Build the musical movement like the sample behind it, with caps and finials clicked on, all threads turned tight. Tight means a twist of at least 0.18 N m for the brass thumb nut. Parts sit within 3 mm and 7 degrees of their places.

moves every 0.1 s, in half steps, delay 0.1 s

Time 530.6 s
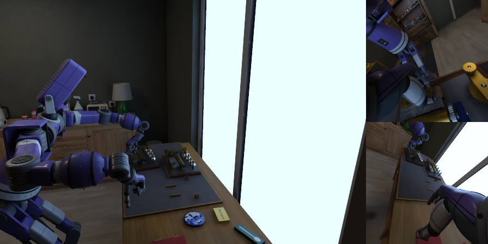C515 R448636453500600500532500595047t515504624i515589626m507543574r490540566e371588417 L408667641503600499587498550015t523471624i524438626m506444624r490458556e362598640

Lt489469487m499511495
Lt495477492i497515495m499508497
Lt496492498i499505499m500503499
Lt500501500i500499500m501500500
Lm501499500
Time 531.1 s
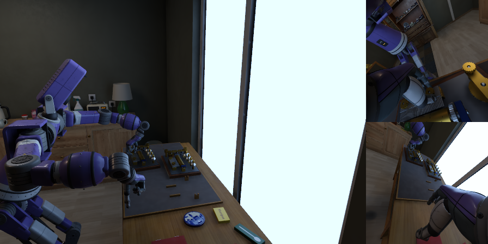C515 R448636453500600500532500595047t515504624i515589626m507543574r490540566e371588417 L408667641502600500587498549016t523471624i524437626m506444624r490457555e362598640

L499500502500498500500t499502500i500499500m500498500
L498500504500496500500t499502500i500498500m500497500
L498500504500492500500t498505500i500495500m500492500r500501502
L499500502500486500500t495505500i500494499m500488500r500501505
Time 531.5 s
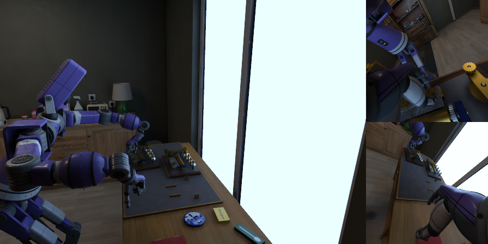C515 R448636453500600500532500595047t515504624i515589626m507543574r490540566e371588417 L408667641503600500586498550021t523474624i524435626m506440625r490457555e362598640

L500502500498476499500t494502500i500496499m500488500r500501505
L500502500498446499500t494499500m500494500r500501505
L500500500498414499500t496496500i500504500m500503500r500502507e459502532
L500498500497398501500t498494500m500504500
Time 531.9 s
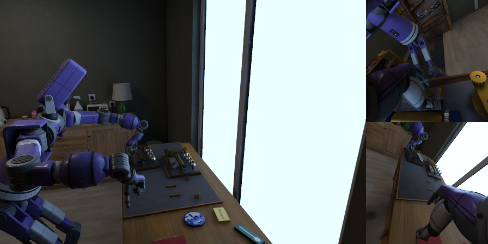C515 R448636453500600500532500595047t515504624i515589626m507543574r490540566e371588417 L408667641503600500567498575032t517477624i524430625m507429625r490459562e360599642

L498500499496404500500t499495500i500504500m500504500
L498500499496440498500t499500500i500505500m500504500r500500501
L500498500498480499500i500505500
L501500498i500505500m500504501
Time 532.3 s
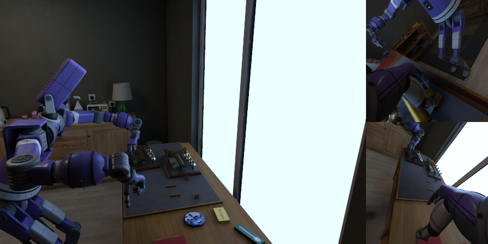C515 R447636454500600500532500595047t515504624i515589626m507543574r490540566e371588417 L408667641503600500517500599024t514475625i524436625m506434625r490460566e347599650

Lt501500500i500505500m500504501
L500500500i500505500m500504500
L500500500500502500500i499500500m500506500
L500500500500504500500m500506500
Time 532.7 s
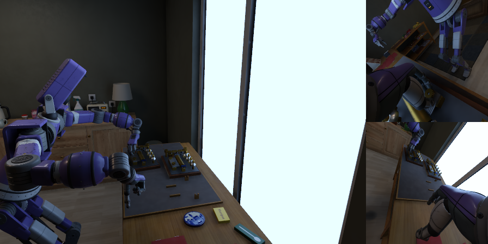C515 R448636453500600500532500595047t515504624i515589626m507543574r490540566e371588417 L408667641503600500517500598021t515476625i525440626m506439625r490460566e347599650

L500500500500506500500m500505500
L500500500500512500500t501491498i499506498m500503498r500500499
L501500503500520500500t501478494i499512497m499508495r500500497
L501500503502534501500t502473492i498514496m499510494e530494483
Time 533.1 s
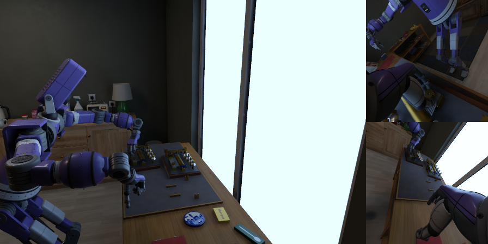C515 R448636453500600500532500595047t515504624i515589626m507543574r490540566e371588417 L408667641503600499525500597019t516475624i523440625m507442626r490460566e348599649

L500500500503546499500t501475492r500500497
L500500500503550499500t501473491i497516494m499512494r500500497
L497500501502552501500t502472490i497518493r500500497
L497500501502552501500t502470488i497520492m500511494r500500497
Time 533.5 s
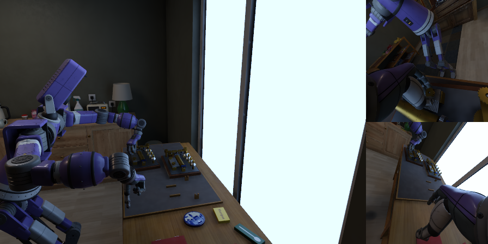C515 R448636453500600500532500595047t515504624i515589626m507543574r490540566e371588417 L408667641503600499556499583015t516472624i524439626m505445624r490460562e355599645

L499500502502550501500t501468487i496521491m500510494r500500497
L499500502502550501500e524492482
L497500503503548499500t497469487r500499498
L498500504503532499500t495469487i495523490m500508496r500499498
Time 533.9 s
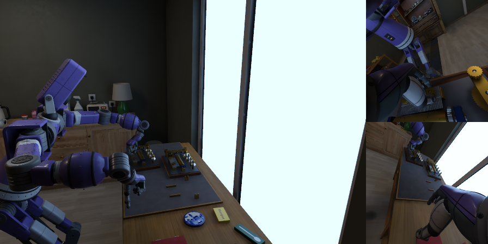C515 R448636453500600500532500595047t515504624i515589626m507543574r490540566e371588417 L408667641503600499582498557013t522471624i525438627m505447623r490460559e361599641

hold
Lt499471488i495525489m501505497r500499499
hold
Lt500478492i492519493m500503498
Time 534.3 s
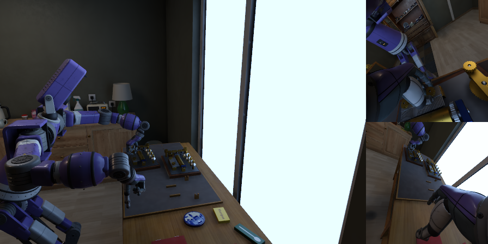C515 R448636453500600500532500595047t515504624i515589626m507543574r490540566e371588417 L408667640503600499587498549010t515470623i532440626m506448623r490459557e362598640

Lt502493498i492505498m499502499
L497498507t507505502i496497501m499500500r500501500
Lt507506502i499499500m500499500
Lt506505501i500498500m500498500
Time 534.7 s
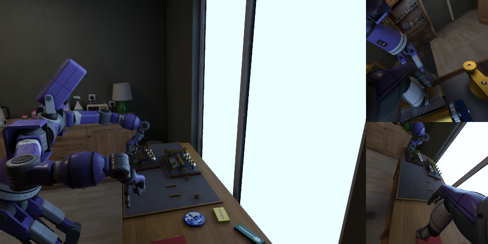C515 R448636453500600500532500595047t515504624i515589626m507543574r490540566e371588417 L408667640503600499588498548012t511469623i528436627m505448623r490459557e362598640

Lt503503500i500498500m500497500
Lt501505500i499494499m500491500r500500502
Lt500509500i498490498m501481501r500501505
Lt500507501i497493499m501479501r500500507
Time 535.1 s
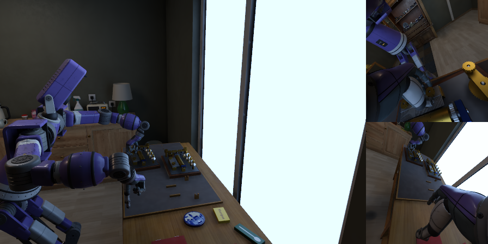C515 R448636453500600500532500595047t515504624i515589626m507543574r490540566e371588417 L408667641503600500587498548023t515475624i527432626m505441623r490459558e362598640

Lt500503501i498497500m502485502r500501506
Lm501497501r500500504
Li499501500m500503501
Lt500499500r500499501
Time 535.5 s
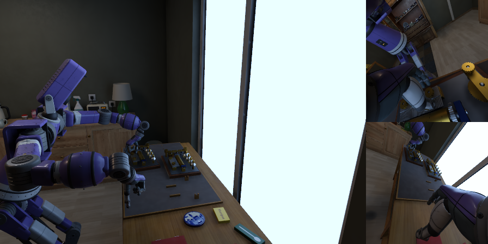C515 R448636453500600500532500595047t515504624i515589626m507543574r490540566e371588417 L408667641503600500587498549039t515480625i525427626m507425625r490460565e362598640

Lr500500501
L500498500r500500501
L500486500
L501474498500498500500
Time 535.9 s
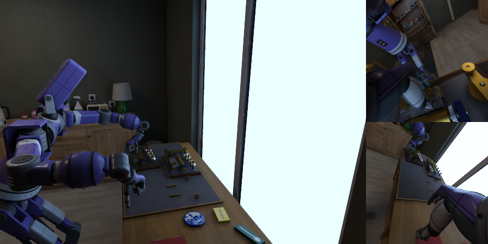C515 R448636453500600500532500595047t515504624i515589626m507543574r490540566e371588417 L408666641503600500587498549036t515479625i524427626m506428625r490460566e362598640

L502466496500488500500
L503462495500478500500
L502468490499466502500
L504476486499452502500
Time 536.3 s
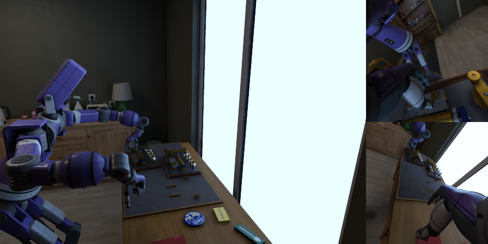C515 R448636453500600500532500595047t515504624i515589626m507543574r490540566e371588417 L408659640503600500581498559036t515479625i524427626m506428625r490460566e360595642

L505488485500442500500e476492520
L508494484500438500500e470494522
L508496484497436501500e463498523
L506498483497434501500
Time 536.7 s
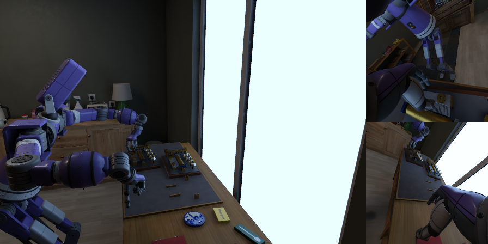C515 R448636453500600500532500595047t515504624i515589626m507543574r490540566e371588417 L409656637502600501548498588036t515479625i524427626m506428625r490460566e355594646

L506498483498434499500
L506498483500436500500
L506498483500436500500
L506500483498434499500e445492523
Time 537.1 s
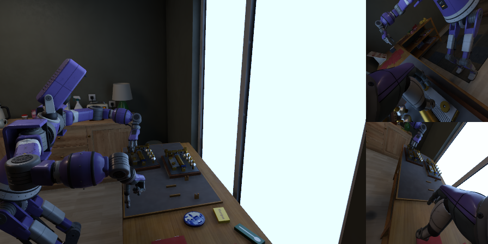C515 R448636453500600500532500595047t515504624i515589626m507543574r490540566e371588417 L411656633501600502501498600036t515479625i524427626m506428625r490460566e345594651

L506500483498436499500e447488520
L506500483498436499500
L506500483498436499500
L506502483498434499500
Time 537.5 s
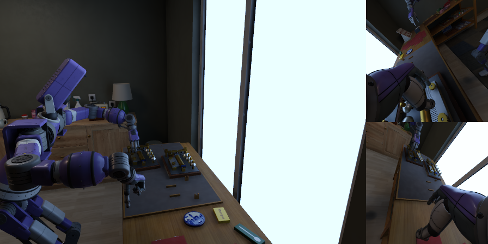C515 R448636453500600500532500595047t515504624i515589626m507543574r490540566e371587417 L412656629500600501453499588036t515479625i524427626m506428625r490460566e334592655

L506502483500434500500
L506502483500436500500
L507502481498434499500
L507504481497434501500e488488503
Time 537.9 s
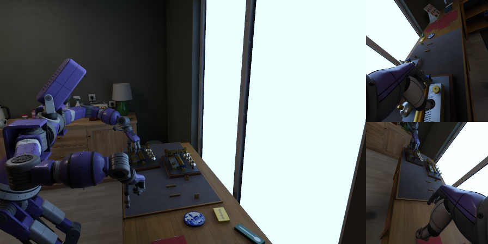C515 R448636453500600500532500595047t515504624i515589626m507543574r490540566e371587417 L413656625499600501417499556036t515479625i524427626m506428625r490460566e326591657

L506506483497436501500e502492501
L508506484498438499500e510502498
L507508485501448498500e512504499
L507508490501458498500
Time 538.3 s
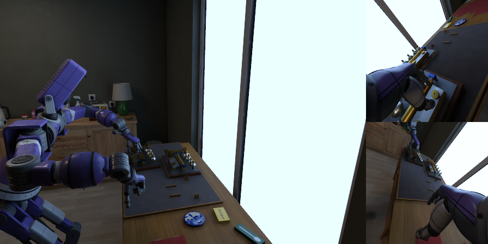C515 R448636453501600500532500595047t515504624i515589626m507543574r490540566e371588417 L415657621499600500401499513036t515479625i524427626m506428625r490460566e326590658

L503512495500472500500
L502510496500484500500
hold
hold
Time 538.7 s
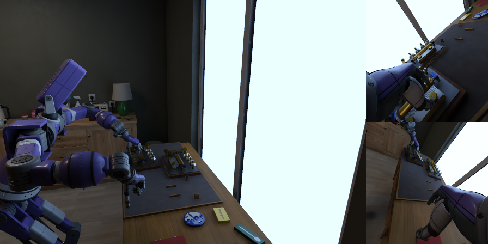C515 R448636453500600500532500595047t515504624i515589626m507543574r490540566e371588417 L415660620500600500400500494036t515479625i524427626m506428625r490460566e329591657

L500500500
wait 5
L502512501
L502522501
L502526501
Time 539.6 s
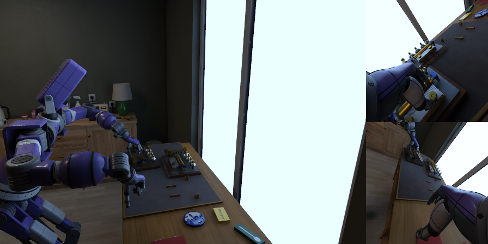C515 R448636453500600500532500595047t515504624i515589626m507543574r490540566e371588417 L415662620500600500400500495036t515479625i524427626m506428625r490460566e329591657

L501524503
L502518501
L502512501
L500508500
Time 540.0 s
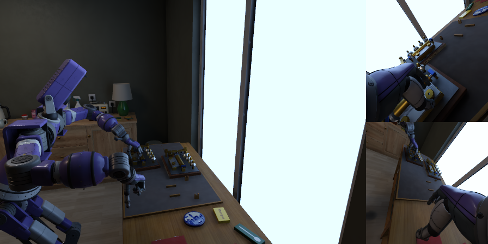C515 R448636453500600500532500595047t515504624i515589626m507543574r490540566e371588417 L416666620500600500400500495036t515479625i524427626m506428625r490460566e330593656

L499506502t500496500i500503500m500503500
Lt500494500i500505500m500505500
Li500505500m500505500
Lt500495500i500506500m500505500
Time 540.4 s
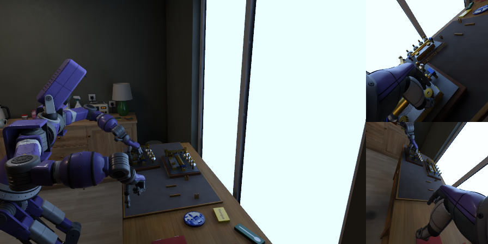C515 R448636453500600500532500595047t515504624i515589626m507543574r490540566e371588417 L416667621500600500400500495029t515475625i524431626m506431625r490460566e330594656

Lt500500499i500506500m500505500
Li500506500m500505500
L503500499500502500500i500506500m500505500
Li500506500m500505500
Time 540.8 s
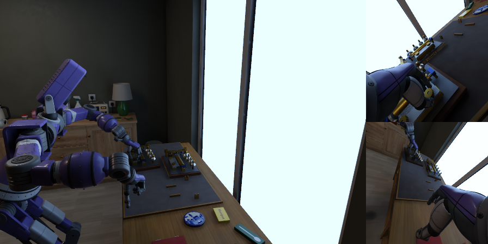C515 R448636453500600500532500595047t515504624i515589626m507543574r490540566e371588417 L416667621500600500400500495023t515475624i524438626m506437625r490460566e330594656

L500500500500502500500t500500501i500501500m500505500
L498500499500504500500m500505500
L498500499500506500500t500493499i499506498m500503498
L498502499500512500500t502481495i498512496m500508495r500500498
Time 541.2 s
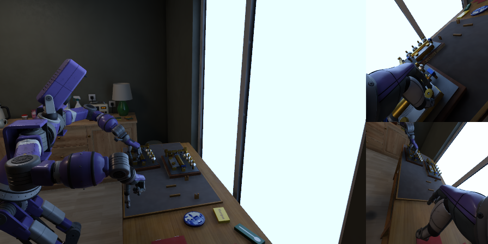C515 R448636453500600500532500595047t515504624i515589626m507543574r490540566e371588417 L416667620500600500400500497021t515476625i524439626m506441626r490460566e330594656

L498502499500518500500t503471490i497517494m499513493r500500497
L498500499500532500500t503468487i496519493m499515492
L498500499500544500500t503468487i496520492m499517492r500500497
L499500502500550500500r500500497
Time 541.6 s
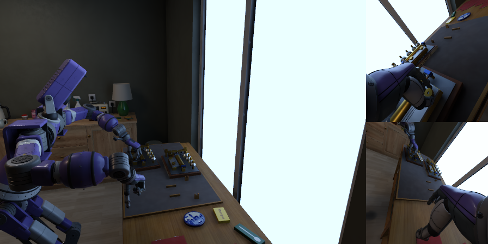C515 R448636453500600500532500595047t515504624i515589626m507543574r490540566e371588417 L416667620500600500401500517016t516472624i524440626m505442625r490460563e330593657

L499500502500552500500t501469488i496521491
L499500502500552500500m502514493r500500497
L499500502500550500500
L501500503500552500500t495470488i500523491m502512494r500499497e520504494
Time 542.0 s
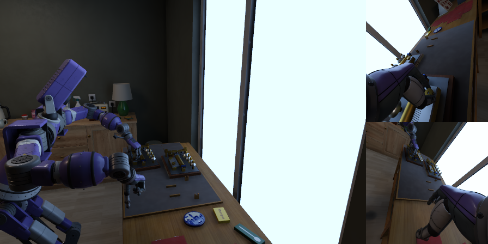C515 R448636453500600500532500595047t515504624i515589626m507543574r490540566e371588417 L416667620500600500414500552014t522472624i519439626m504445624r490460560e331592656

L499500502500550500500t492470488i501524490
L497500501500532500500t489470488m500510495r500499498
L496500500502512501500t486470488r500499499
Lt484470487i493520492
